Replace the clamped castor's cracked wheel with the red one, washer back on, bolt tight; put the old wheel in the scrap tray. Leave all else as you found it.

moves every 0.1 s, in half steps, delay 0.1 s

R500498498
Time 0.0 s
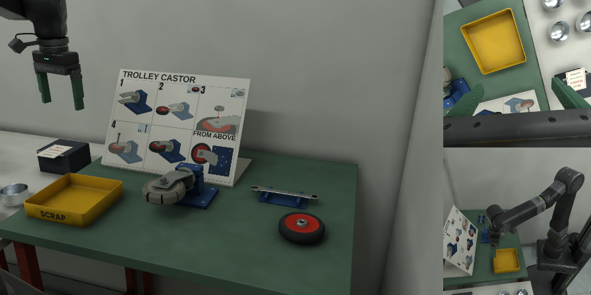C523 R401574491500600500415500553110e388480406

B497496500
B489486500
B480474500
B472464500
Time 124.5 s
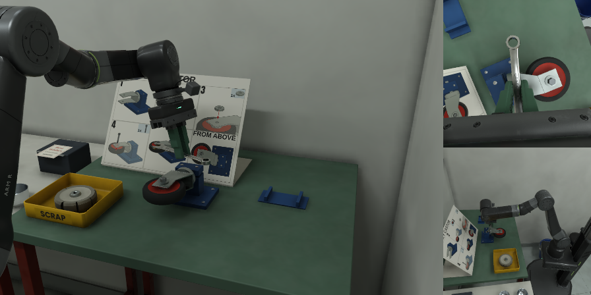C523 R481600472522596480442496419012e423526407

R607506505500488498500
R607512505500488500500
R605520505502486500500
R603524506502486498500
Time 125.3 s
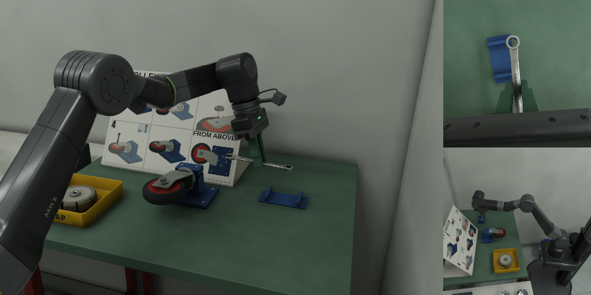C523 R527610475525596485459497409012e450547419

R562550503500492498500
R536556501500494498500
R514554501
R502546500
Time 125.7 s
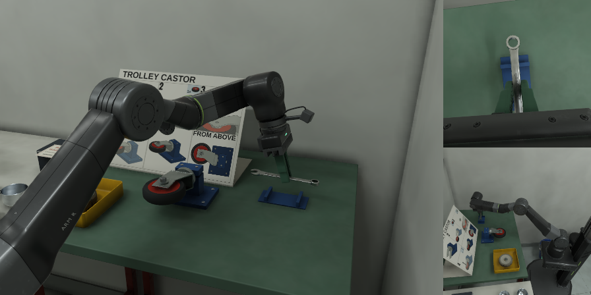C523 R540621475526596487464497407012e456556422

R496536498
R496526498
R498512500
R498502500
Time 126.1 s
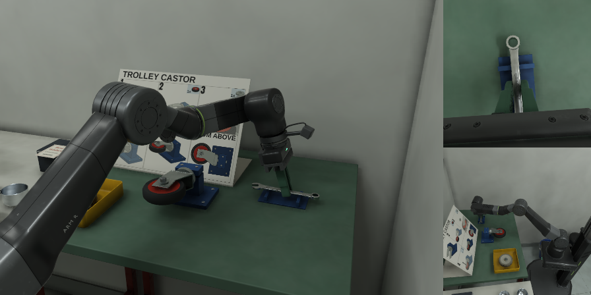C523 R539629475526596487464497407012e457557422

hold
R498498498
R498498498500500500533
hold
hold
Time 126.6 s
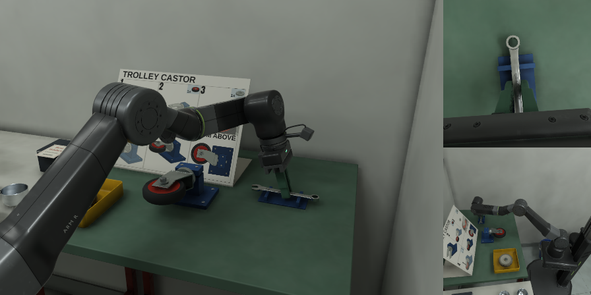C523 R539629475526596487464497407021e456557422

hold
hold
hold
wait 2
R498468496
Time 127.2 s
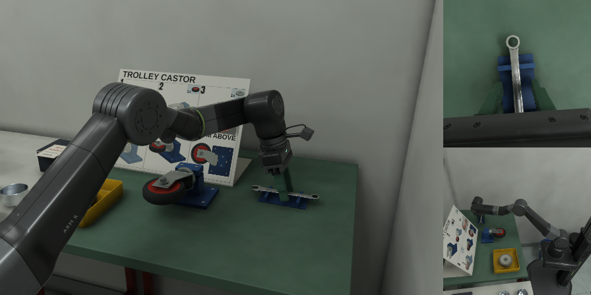C523 R539629475526596487464497407045e457557422

R494436495500500500513
R487422487
R478428480500500500535
R467422471
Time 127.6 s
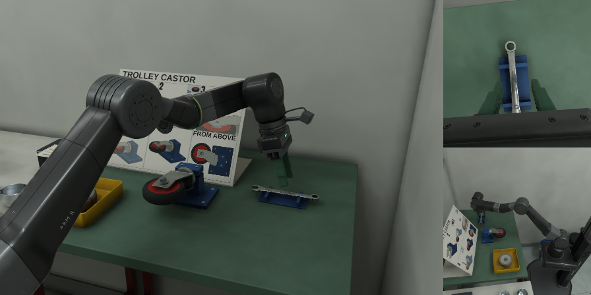C523 R537615473526596487464497407047e454551419

R463422467
R474450478
hold
R498500500
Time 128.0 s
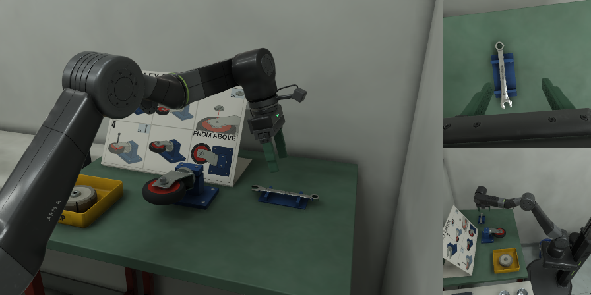C523 R532604469526596487465497407080e449542414

R500498498
hold
hold
hold
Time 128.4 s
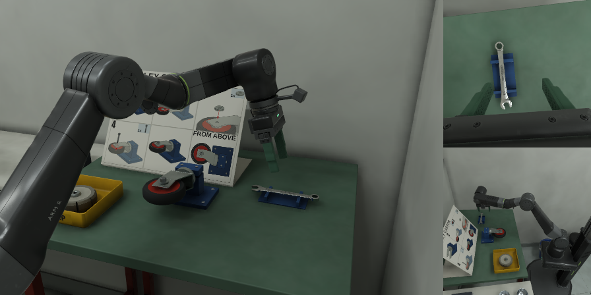C523 R532604469526596487464497407080e449542414

hold
hold
hold
hold
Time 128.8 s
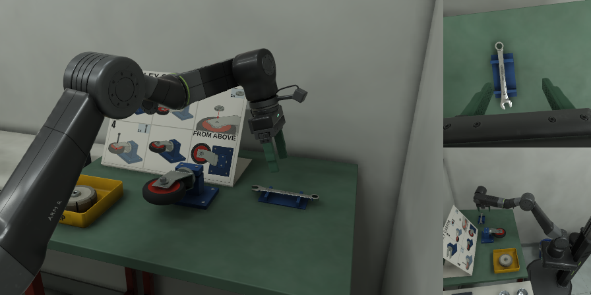C523 R532604469526596487464497407080e449542414

hold
hold
hold
hold
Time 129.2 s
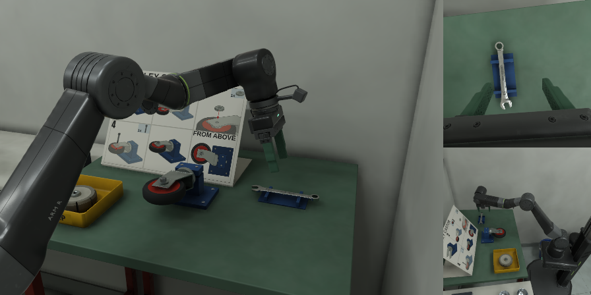C523 R532604469526596487464497407080e449542414

done
